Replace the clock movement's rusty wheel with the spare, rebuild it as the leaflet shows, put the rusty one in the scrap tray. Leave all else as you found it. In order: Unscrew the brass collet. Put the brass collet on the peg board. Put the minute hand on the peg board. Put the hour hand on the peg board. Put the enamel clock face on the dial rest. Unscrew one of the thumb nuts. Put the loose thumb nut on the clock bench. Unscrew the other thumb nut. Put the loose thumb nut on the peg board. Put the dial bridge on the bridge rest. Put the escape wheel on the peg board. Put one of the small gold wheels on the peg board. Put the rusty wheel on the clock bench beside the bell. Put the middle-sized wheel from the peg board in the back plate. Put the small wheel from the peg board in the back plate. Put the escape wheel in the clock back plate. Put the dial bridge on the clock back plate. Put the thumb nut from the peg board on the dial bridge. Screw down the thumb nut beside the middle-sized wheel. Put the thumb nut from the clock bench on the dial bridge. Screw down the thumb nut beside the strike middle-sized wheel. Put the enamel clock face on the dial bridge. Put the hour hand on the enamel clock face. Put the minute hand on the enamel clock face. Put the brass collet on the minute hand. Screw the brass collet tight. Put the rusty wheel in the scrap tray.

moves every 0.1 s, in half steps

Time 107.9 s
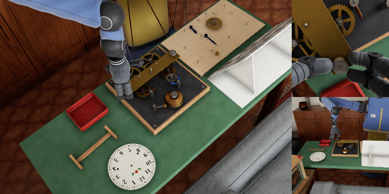C557 R450752422500600501510501400021t500477659i515521660m485520660e354646466

R502496502498494500500i500495500m500495500
R500498502498494500500i500495500m500495500
R500498502500494500500i500495500m500499500
R500498502500490500500i500495500m500501500
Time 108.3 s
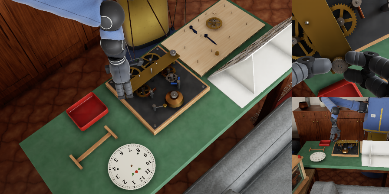C557 R450752421500600500514500401019t500475659i515515660m485516660e354645466

R502496504500458500500i500495500
R502496504500422500500t500503500i500500499m500499500e506492500
R500498504500406500500t500505499i500499499m500497499
R500496504500404500500t500506498i500497498m500495498e504492502
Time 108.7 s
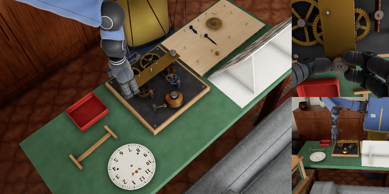C557 R450752422500600500560500420017t500476659i515514660m485516660e355644467

R500496502500406500500t500506497i500496498m500495498
R502496500500406500500e502490502
R502496500500404500500t500506497i500495498m500495498
R502496502500404500500e504490502
